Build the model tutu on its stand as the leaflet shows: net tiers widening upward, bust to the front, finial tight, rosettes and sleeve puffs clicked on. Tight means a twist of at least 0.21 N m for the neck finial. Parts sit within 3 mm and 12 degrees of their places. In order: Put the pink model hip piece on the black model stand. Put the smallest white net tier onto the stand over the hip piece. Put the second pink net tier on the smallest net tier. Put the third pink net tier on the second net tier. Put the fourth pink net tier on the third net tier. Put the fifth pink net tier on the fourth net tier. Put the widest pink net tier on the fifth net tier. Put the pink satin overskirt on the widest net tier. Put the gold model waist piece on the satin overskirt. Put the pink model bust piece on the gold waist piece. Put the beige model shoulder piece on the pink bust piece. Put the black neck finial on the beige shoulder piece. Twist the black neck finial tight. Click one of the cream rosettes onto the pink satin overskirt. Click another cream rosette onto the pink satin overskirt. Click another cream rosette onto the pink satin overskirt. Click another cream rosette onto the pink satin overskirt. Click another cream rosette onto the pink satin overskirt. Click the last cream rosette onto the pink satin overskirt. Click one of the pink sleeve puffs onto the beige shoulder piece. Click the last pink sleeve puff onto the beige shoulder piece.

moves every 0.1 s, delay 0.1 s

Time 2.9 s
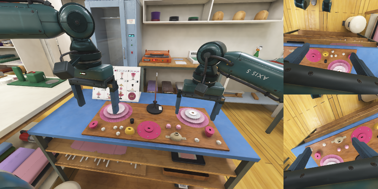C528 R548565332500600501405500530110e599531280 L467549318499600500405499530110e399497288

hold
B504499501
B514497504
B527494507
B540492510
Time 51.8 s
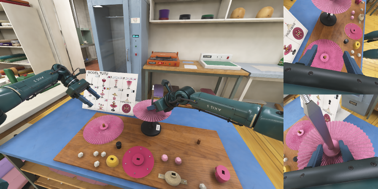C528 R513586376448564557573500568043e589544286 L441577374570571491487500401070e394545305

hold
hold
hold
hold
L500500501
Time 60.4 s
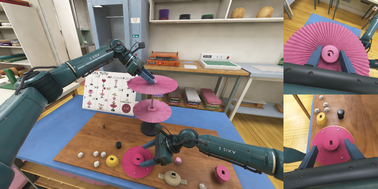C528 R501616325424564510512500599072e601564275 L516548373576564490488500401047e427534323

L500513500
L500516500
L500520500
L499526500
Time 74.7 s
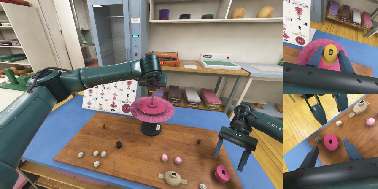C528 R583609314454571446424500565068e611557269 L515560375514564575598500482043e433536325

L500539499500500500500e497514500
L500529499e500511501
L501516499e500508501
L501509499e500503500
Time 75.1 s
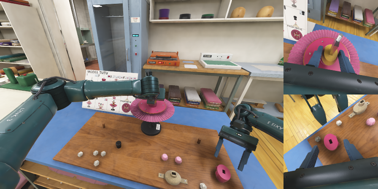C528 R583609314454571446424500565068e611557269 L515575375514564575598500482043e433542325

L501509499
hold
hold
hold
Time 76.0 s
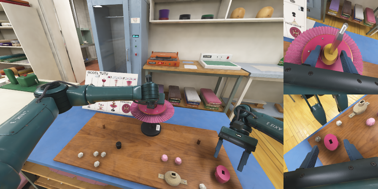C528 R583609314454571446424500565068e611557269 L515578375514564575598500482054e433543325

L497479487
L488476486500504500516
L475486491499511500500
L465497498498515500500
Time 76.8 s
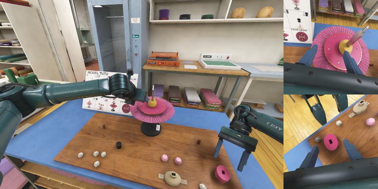C528 R583609314454571446424500565068e611557269 L497572370532566568590500457070e407541314

L461506502498517501500
L461506502499517501500
L462505502499517501500
L461506502499517502500
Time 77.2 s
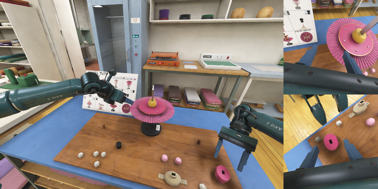C528 R583609314454571446424500565068e611557269 L478574371550568554574499433070e388543298

L462506502499517502500
L461506502499517501500
L462506501499517501500
L471503500500513501500
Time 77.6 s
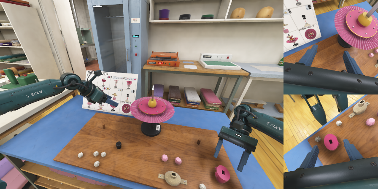C528 R583609314454571446424500565068e611557269 L461577372560570539555499416070e382544290

L488501499500507501500
L498501500
hold
hold
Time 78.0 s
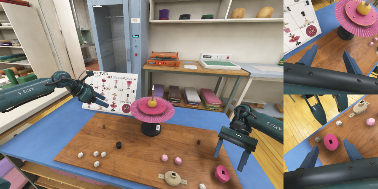C528 R583609314454571446424500565068e611557269 L455577372563571533546500411070e382544290

R496507494500495500500
R493513489500490500500
R491515487500488500500e498501503
R492515488500489500500e498499503
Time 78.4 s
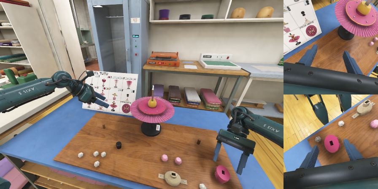C528 R581613310460571442418500557068e610558270 L455578372563571533546500411070e382544290

R495513492500493500500
R498510497
R499506499
R500502500
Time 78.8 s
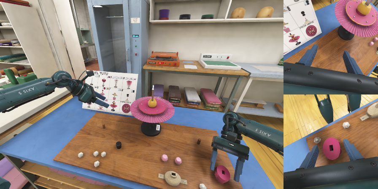C528 R579618308465571438413500549068e610559270 L455577372563571533546500411070e382544290

hold
R500499500500500500460
R500500500500500500460
R500500500500500500460
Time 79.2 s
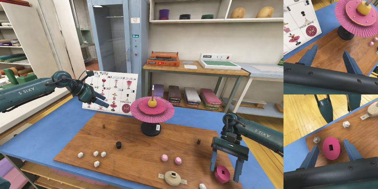C528 R579618307465571438413500549058e610559270 L455577372563571533546500411070e382544290

R500500500500500500460
R500500500500500500460
R500500500500500500490
R500497500500501500490
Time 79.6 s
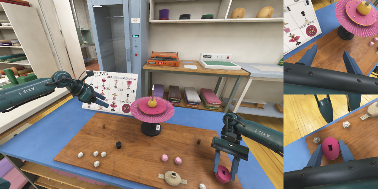C528 R579618308465571438413500549044e610559270 L455577372563571533546500411070e382544290

R497483502500503500490
R494468505500506500500
R489467508500511500500
R484474511500516500500
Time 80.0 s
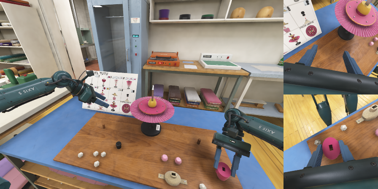C528 R578611309462571440416500554043e611556269 L455577372563571533546500411070e382544290

R483479512500519500500
R483481512500519500500
R482481513500519500500
R482481513500519501500
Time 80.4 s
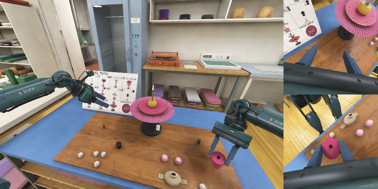C528 R570601313448571452433500574043e615553267 L455577372563571533546500411070e382544290

R482481513500519501500
R483482513500519500500
R483482513500519500500e507490493
R483481513500519500500 Le499497500
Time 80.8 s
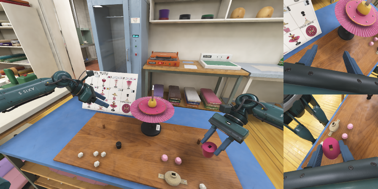C528 R561591320435571472460500592043e618549263 L455577372563571533546500411070e382544290

R483481512500518500500
R483482513500518500500
R483482513500519500500
R483481513501519500500
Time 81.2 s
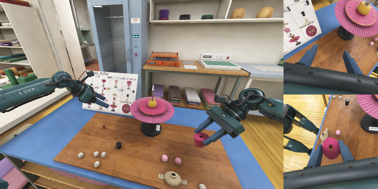C528 R554584326430571491488501599043e620545260 L455578372563571533546500411070e382543290

R484482513501519500500
R484481513500519500500
R483482512500518500500
R483482512500518500500
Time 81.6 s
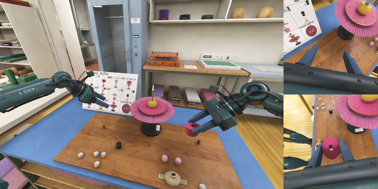C528 R546575331431571512517500599043e621540259 L455578372563571533546500411070e382543290

R483481513500519500500
R483481513500519500500
R484481513500518500500
R484481513500519500500
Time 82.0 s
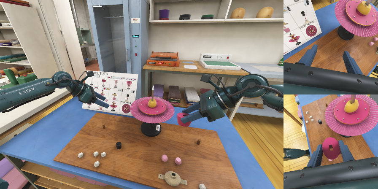C528 R538567337437571531544500590043e619532261 L455578372563571533546500411070e382543290

R484481512500519500500e488471506
R484481512500519500500e485468506
R484481513500519500500 L500499500
R484481513500519500500
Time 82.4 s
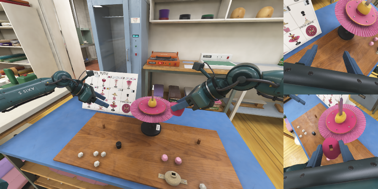C528 R531558342448571548568500573043e612518264 L455577372563571533546500411070e382543290

R484482512500519500500
R484481513500519500500
R485483512500519500500
R486485512500520500500
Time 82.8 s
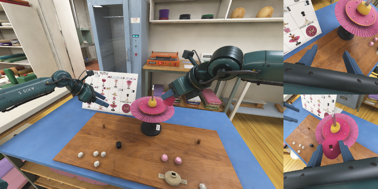C528 R524550348464571560586500551043e601506268 L455577372563571533546500411070e382543290

R487487512501519500500
R487489511501519500500
R488492511500519500500
R488493511500519500500
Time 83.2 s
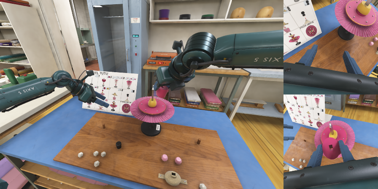C528 R518545353483571569597500524043e586498272 L455577372563571533546500411070e382543290

R489495510500519500500
R489496510500519500500
R490497510500518500500
R491499509500517500500
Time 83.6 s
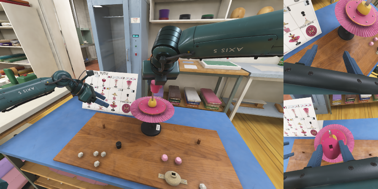C528 R513542358503571570600500495043e570496276 L455577372563571533546500411070e382543290

R494500505501511500500
hold
hold
hold
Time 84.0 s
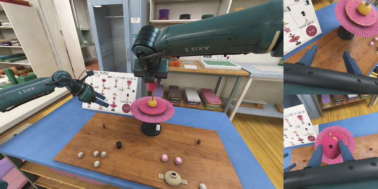C528 R511542359513570570598500482043e564496277 L455577372563571533546500411070e382543290

R503500516499503500500
R506501531499506500500
R507502536500507500500
R507501534501507499500
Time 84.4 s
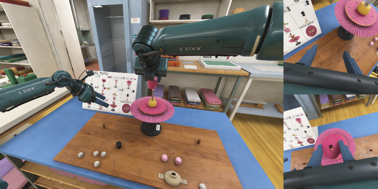C528 R512543366516571568597500477043e560499280 L455577372563571533546500411070e382543290

R504502522
R502504510501501500500
R501508503
R501513501
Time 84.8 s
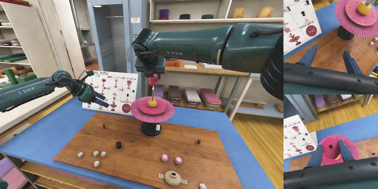C528 R514544376521571568596500471043e553506283 L455577372563571533546500411070e382543290

R500517500
R500525499e500504503
R500536500
R500547501
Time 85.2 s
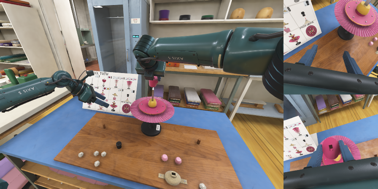C528 R515547377522568570596500470045e554506285 L455577372563571533546500411070e382543291

R496549503496499501490
R496537500498500502490
R496534499497500502490
R496535499496500502490
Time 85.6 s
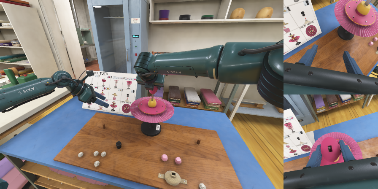C528 R515561377522569569596499471046e554511287 L455577372563571533546500411070e382543291

R497519499499500502490
R497510498500500502490
hold
R497508498
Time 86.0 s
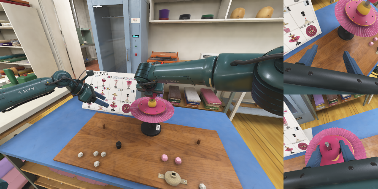C528 R515566377521570568596499471046e554513287 L455577372563571533546500411070e382543290

hold
hold
hold
hold
R497504498499500501515 L504510492497495505478
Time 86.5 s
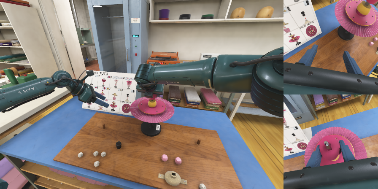C528 R515567377521570568596499471046e554513287 L455577372563571533546500411070e382543290

L508520484494490510500
L509523481493489512500
R500497499 L509523481492489512500
R498485491 L510524480491488512500e507497512
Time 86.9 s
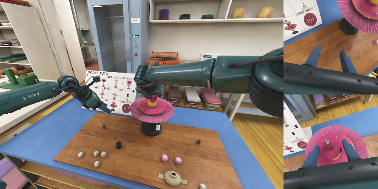C528 R514568376521571568596499471061e554513287 L459587364544583533560500420048e383543291

R497475482499498501477 L509523480490488511500
R500486477497492501500 L509522480490489511500
R505504475494486501500 L510524480489489511500
R508515475492483501500 L511524481489489510500
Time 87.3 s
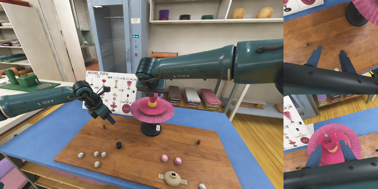C528 R514563367512574566598499482040e564506283 L463598356524594526573500432048e388544298

R508518476492483501500 L510524480488489509500
R508520476492483501500 L509523480488489508500
R508519477492483501500 L510523480488489508500e520501519
R508519477493483500500 L510523480488489508500
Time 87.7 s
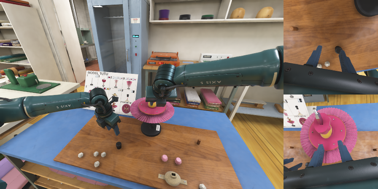C528 R518571356495581558600500509038e579507281 L467608347508599511584499445048e397545307

R508520476494483499500 L509521482488489507500
R508520475495482499500 L505513488492493504500
R509520475495482499500 L502504496
R509519474497482499500e524509491
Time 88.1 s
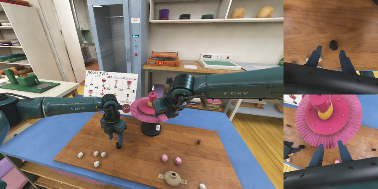C528 R522580345482586548593500536038e592512278 L470614342500600500589500455048e402546311

R509520474498482499500e523509490
R509520474499482500500e525512489
R509520475501482501500e526515488
R509520475502482502500e525516487
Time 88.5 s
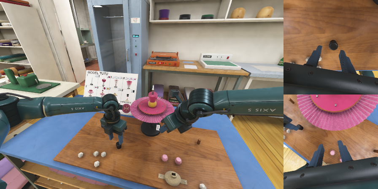C528 R526588334469586541580500560038e603517273 L470613342500600500589500455048e402546311

R509520475502482503500
R508519476503482503500
R508519476504483504500
R508518476504483506500
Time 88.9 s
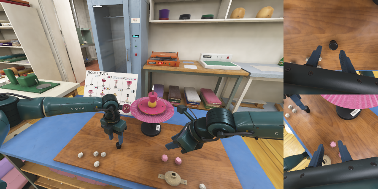C528 R529596324457583536563500578038e611523268 L470614342500600500589500454048e402546311

R508518476503483506500
R508518476503483506500
R508518476503483507500
R508518477503483507500
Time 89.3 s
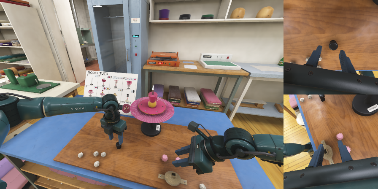C528 R534605312439575525538501592038e623537256 L470614342500600500589500454048e402546311

R507516478503484507500
R505510486502489504500
hold
hold
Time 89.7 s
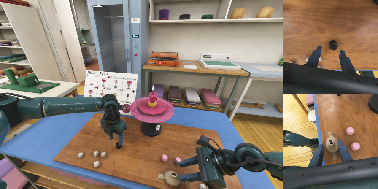C528 R536609306431571517523500597038e627545250 L470614342500600500589500454048e402546311

hold
R494506501
R487512502499499500500
R485515503
